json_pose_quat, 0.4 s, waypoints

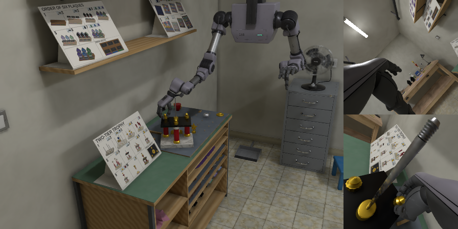R 597 -403 179, 0 2 -100, 78 -62 -1, 19, tips 14 30 124, 22 64 125, 5 64 124, -11 40 61, -27 37 55. L 420 286 427, 76 4 -65, -65 20 -73, 96, tips 15 12 123, 26 -105 124, 5 -106 125, -16 -106 122, -40 -102 103. Base. Camera 2245 535 975, -81 -44 -38, -46 89 -4
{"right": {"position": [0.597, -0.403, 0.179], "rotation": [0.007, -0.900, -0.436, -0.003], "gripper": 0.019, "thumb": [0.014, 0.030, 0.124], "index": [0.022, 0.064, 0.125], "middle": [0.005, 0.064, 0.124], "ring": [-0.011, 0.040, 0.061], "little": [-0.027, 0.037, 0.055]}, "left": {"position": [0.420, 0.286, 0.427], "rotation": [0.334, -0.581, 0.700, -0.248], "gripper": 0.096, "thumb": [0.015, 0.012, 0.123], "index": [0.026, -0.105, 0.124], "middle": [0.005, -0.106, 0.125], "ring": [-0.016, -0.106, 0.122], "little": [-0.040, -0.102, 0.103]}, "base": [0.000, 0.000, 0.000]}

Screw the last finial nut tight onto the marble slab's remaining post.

{"right": {"position": [0.598, -0.403, 0.180], "rotation": [0.003, -0.883, -0.470, 0.003], "gripper": 0.022, "thumb": [0.014, 0.029, 0.124], "index": [0.022, 0.067, 0.125], "middle": [0.005, 0.065, 0.124], "ring": [-0.011, 0.040, 0.063], "little": [-0.027, 0.037, 0.058]}, "left": {"rotation": [0.334, -0.580, 0.700, -0.248]}}
